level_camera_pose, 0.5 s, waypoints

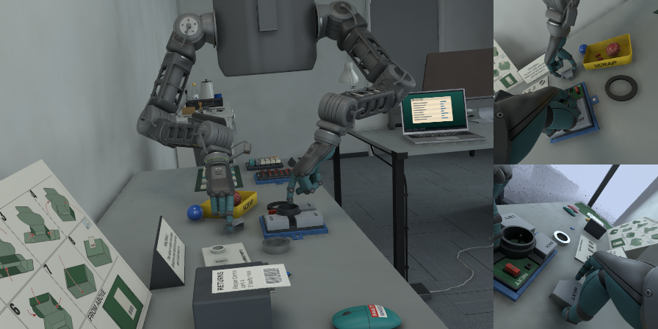R -73 368 1078, 0 100 -2, 6 -2 -100, 39, tips 15 10 124, 15 84 126, 6 43 72, -10 41 63. L 143 334 1115, 19 98 6, 93 -20 30, 0, tips 32 -78 95, 29 -110 122, 5 -40 64, -10 -38 59. Base. Camera 391, -2 21 98, 100 8 0
R482592519500600498506498400039t500500500i500500500m500500500r500500500 L536584529519598506593480530000t500500500i500500500m500500500r500500500 B500500500

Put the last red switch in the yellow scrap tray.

R493583524500600499506499400039t501499500i500501500m500501502r500499502 L537587530523597507592475530000i499501501
